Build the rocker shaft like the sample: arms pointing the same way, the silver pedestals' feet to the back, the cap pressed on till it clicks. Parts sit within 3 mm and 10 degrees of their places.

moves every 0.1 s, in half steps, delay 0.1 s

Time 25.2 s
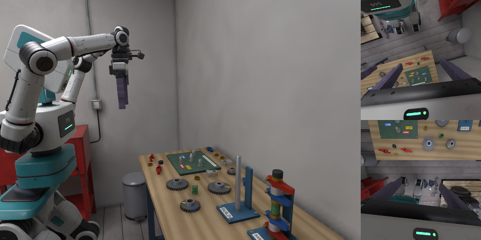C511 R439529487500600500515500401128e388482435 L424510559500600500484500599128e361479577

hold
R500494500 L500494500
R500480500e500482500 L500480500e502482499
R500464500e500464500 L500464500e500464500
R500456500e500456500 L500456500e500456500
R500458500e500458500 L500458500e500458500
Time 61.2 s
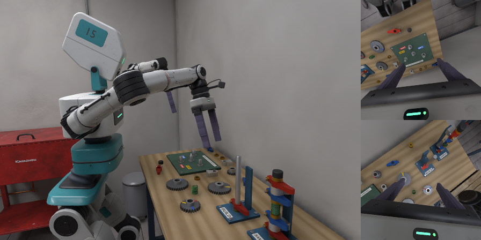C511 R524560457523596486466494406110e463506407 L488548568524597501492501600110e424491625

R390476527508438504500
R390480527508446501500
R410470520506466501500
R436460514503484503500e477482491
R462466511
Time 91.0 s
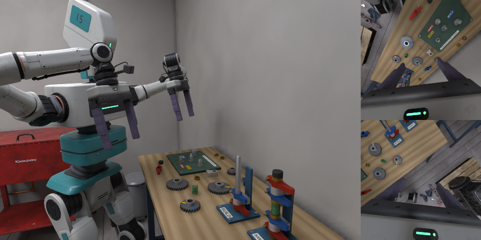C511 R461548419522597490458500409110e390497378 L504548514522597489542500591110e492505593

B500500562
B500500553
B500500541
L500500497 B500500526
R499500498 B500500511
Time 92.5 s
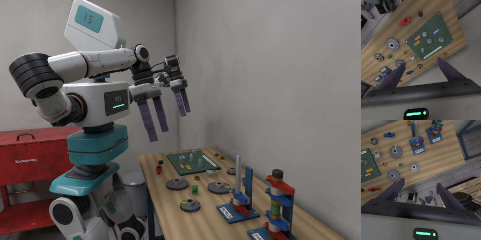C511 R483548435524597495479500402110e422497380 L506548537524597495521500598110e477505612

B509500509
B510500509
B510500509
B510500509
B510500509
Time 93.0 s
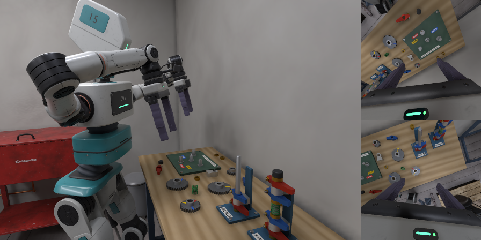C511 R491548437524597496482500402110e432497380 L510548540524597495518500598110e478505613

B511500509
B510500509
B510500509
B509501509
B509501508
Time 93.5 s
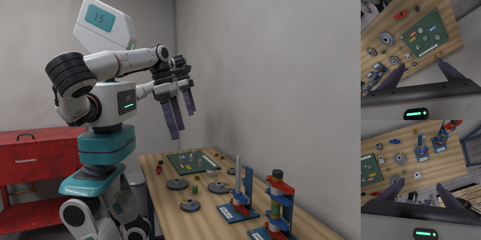C511 R499548439524597497486500401110e442497380 L514548543524597496514500599110e480505615

B508500507
B507500506
B506500506
B505500505
B504500504
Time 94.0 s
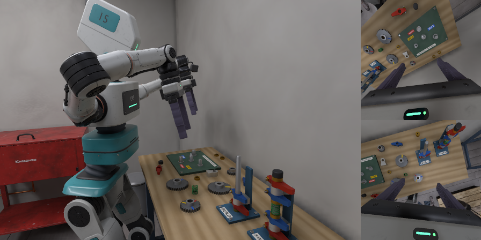C511 R504548441524597497488500401110e449497380 L517548545524597497512500599110e481505617

B503500502
B502500501
hold
hold
hold
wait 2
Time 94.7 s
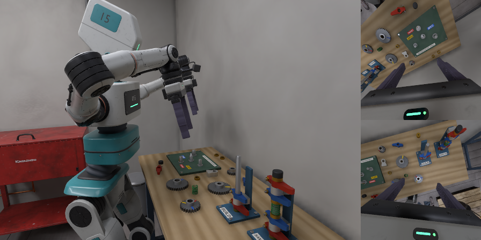C511 R505548441524597497489500401110e450497381 L517548546524597497511500599110e482505617

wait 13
L500514487498498501460
L501534473494492505460
L499558452482476513460
L498576434468460521460
L497580427460448530461
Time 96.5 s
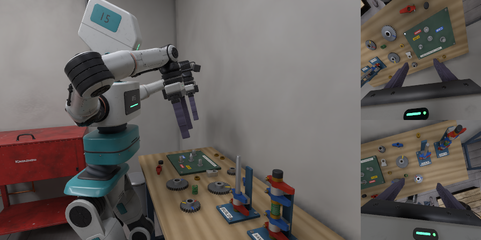C511 R505548441524597497488500401110e450497381 L517560536516598488493514599070e486510614

L497578427458442537500
L495576429460442543500e508548501
L495574429462442548500
L495572429465442552500
L495572431469446554500
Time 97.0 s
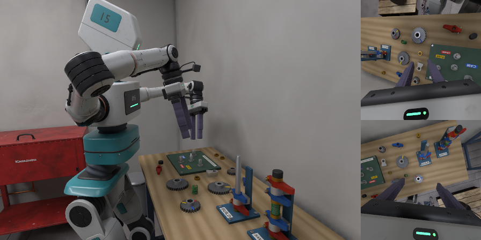C511 R505548441524597497489500401110e450497381 L516580516491589456434528570046e489524613

L498576432472448557500
L498578434476452559500
L499582446483466545500
L501580460489480527500
L499562480495490512500
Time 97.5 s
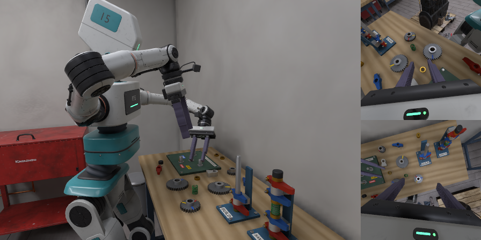C511 R505548441524597497489500401110e450497381 L515602500474571435407501538046e492542606

L501538494e501512494
L500516500
hold
L501500502
hold
hold
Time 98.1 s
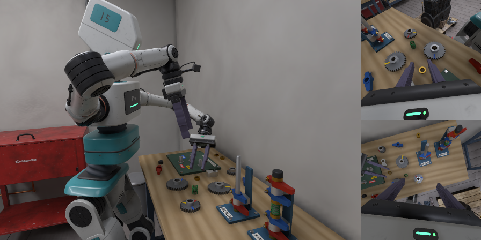C511 R505548441524597497489500401110e450497381 L515607500474571434407500536046e492544606

hold
L500512500
L500526500
L498540501
L498548501500502500500
L498540501
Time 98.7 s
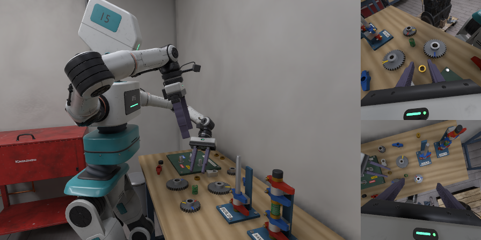C511 R505548441524597497489500401110e450497381 L515614500474571434407500536046e492548604

L500524500500500500460
L501512502500500500460
L500504500500500500460
hold
L500500500502500499466
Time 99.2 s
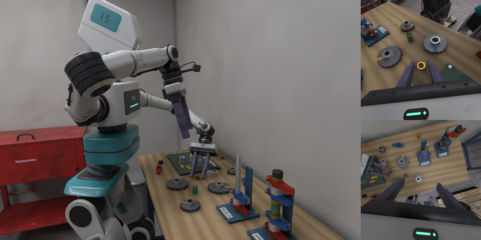C511 R505548441524597497489500401110e450497381 L515618500474570434407500537027e492549603

hold
R501502502500500500460 L500496500
R502514509500500500460 L500484500
R504530517499504498460 L502464496
R507554530499512493500 L511438478498496501500
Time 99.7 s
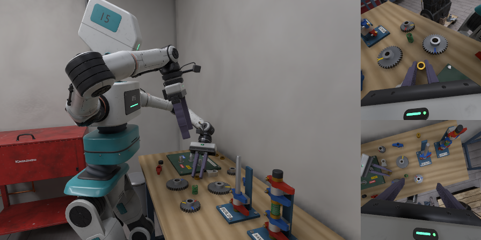C511 R506550442524597497488500401110e452497381 L515616500474571434407500537027e492547604

R511576545498520488500 L518416459498492501500
R513590554497528484460 L528406443500484500500
R515596555496532483471e573500559 L533406433500476500500e528446471
R515598555496534483500e582504577 L536408428500472500500
R513598554495534481500 L538408427500470500500
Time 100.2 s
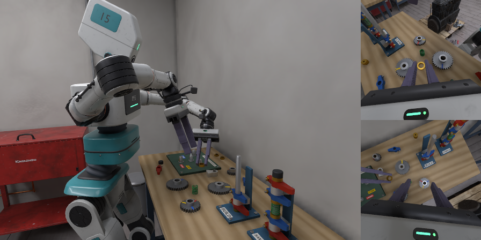C511 R509573455534593486465499406070e470498396 L522593486484571431403500523027e499535597

R512600552493534482500 L537408425499470498500
R511598548493532485500 L538410424497470500500
R508590535495522488500 L541416421498470501500
R504576520498510494500 L543420417500468500500
R501552507 L544430409499468498500
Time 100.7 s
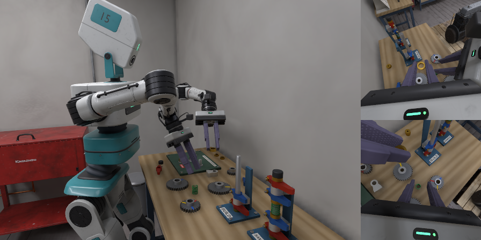C511 R512599467540587470441500419043e488511420 L533569465503571430400499495027e505518580

R501530502 L547442404499470498500
R500514500 L550462401499474498500
L549480399499478498500
L541500414499486498500
R500500500 L530514439
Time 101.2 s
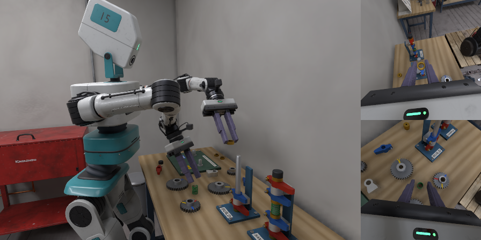C511 R512605468540587470441500419043e489513421 L545557438520571432404500472027e505511552

L517522468
L508524491
L501516502500498500500
hold
hold
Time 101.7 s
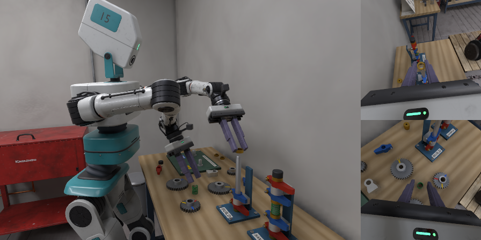C511 R512605468540587471441500419043e489513421 L548562432522571432405500470027e504514547

hold
hold
R500504500 L500512503
R500506500 L500522503501500502500
R500512500 L498528501
R500520500 L498530501
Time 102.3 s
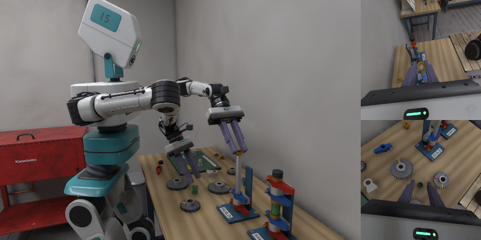C511 R512606468540587471441500419043e489514421 L548565433521571433405500470027e505516547

R500526500 L500548500
R501528502 L500568500
R501528502 L500586500e502536496
R500524500 L500596500
R500518500 L500594500
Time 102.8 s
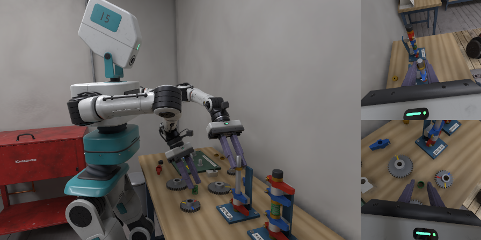C511 R512613468540587470441500419043e490519422 L548582433521571433405500470027e505525546

R500514500 L500582500
R500510500 L500558500
R500506500500500500460 L500536500500500500512
R500504500500500500460 L498516501
R500502500500500500460 L500504500
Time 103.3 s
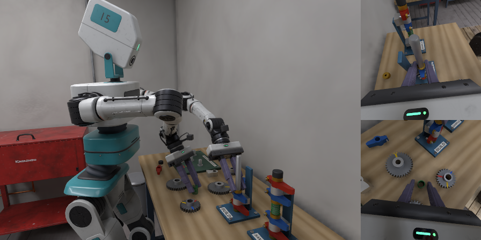C511 R512616468540587470441500419042e490521423 L548599432521571433405499470027e504533545

R500500500500500500469
hold
hold
R500496500 L500496503
R500482500 L496484511
R494462499 L492470528
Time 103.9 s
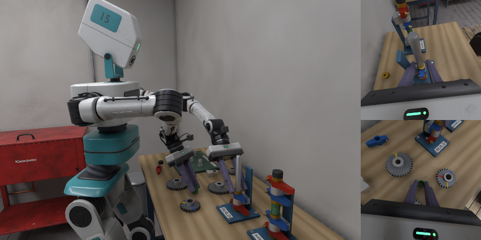C511 R512616468540587470441500419024e490520423 L548599433521571433405499470039e505532546

R467442504 L483460561
R438428507e494452502 L477458594500500500507
R421420506500502500500 L485458616501498502500
R421412498500504500500 L495462626501496502500
R444398486498506501500 L505466628501494502500e482466616
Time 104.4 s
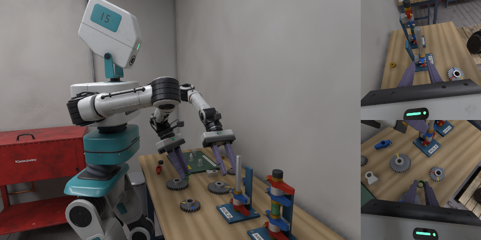C511 R498597469541587471441501419024e488507422 L544588456522571433405500468044e506520573

R472384476498506501500 L511468629501490502500
R497378468498506501500 L515470628501488502500
R516378463497506500500 L516474629503486500500
R540388457497506500500e440446440 L519482632503486500500
R562402449498506501500e436450444 L520492634501486502500
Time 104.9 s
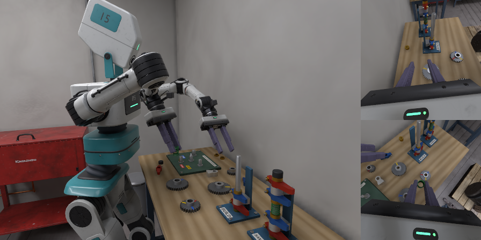C511 R496566462539587469437500422024e475491408 L548579491530571437409500458046e495515603

R585428445500506500500e452478452 L519504632501488502500
R602454441499506498500e475504464 L518514631500488500500
R614480440499506498500 L519528630500486500500
R619496443 L518536628500486500500
R620510444497504497500 L518544625500486500500e438524551
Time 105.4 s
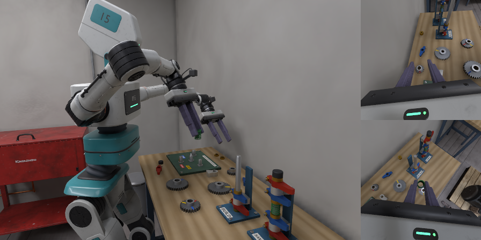C511 R521552446536587467433500426024e469491399 L553583527538571441416500446046e477521624

R616516445 L518548622500486500500e444518539
R602522454 L516554619500488500500
R581528464500500497500e518520509 L515558612500492500500
R547526482e514512504 L513562588500494500500
R516528494e507512499 L507566559
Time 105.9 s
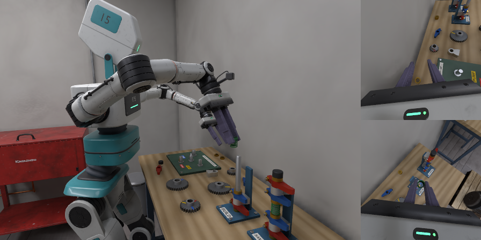C511 R547556434536587466431500427024e473497400 L557597559544571444422500438046e466527632

L502552527
R500506500 L501532507
L500516500
hold
hold
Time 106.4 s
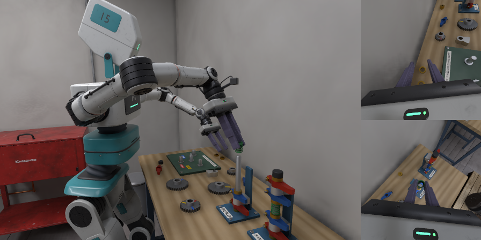C511 R548559433537587466432500427024e474498400 L558607564544571445422500437046e466530632

hold
R498510501
R498520501
R500522500
R500518500
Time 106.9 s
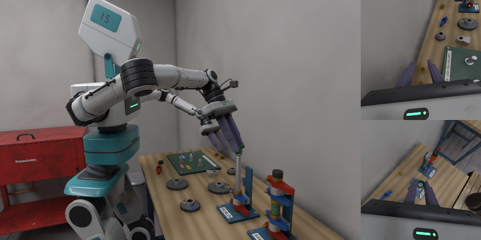C511 R548563434537587466432500427024e474500400 L558607564544571445422500437046e466530632

R500512500
hold
hold
hold
R500518500 L500506500
R500542500 L500514500
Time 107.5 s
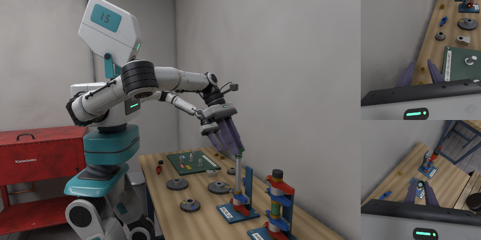C511 R548565434537587466432500427024e475501400 L558607564544571445422500437046e466530632

R500572500 L500528500
R500592500 L499538498
R500600500 L499538498
R500592500 L499532498
R500566500 L499522498
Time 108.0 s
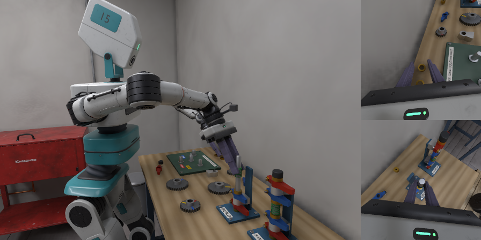C511 R548587433536587466432500427024e478512400 L557616564544571445422500437046e468533630

R500538500500500500512 L500514500500500500460
R498518501 L500508500500500500460
L500502500500500500460
hold
L500500500500500500473
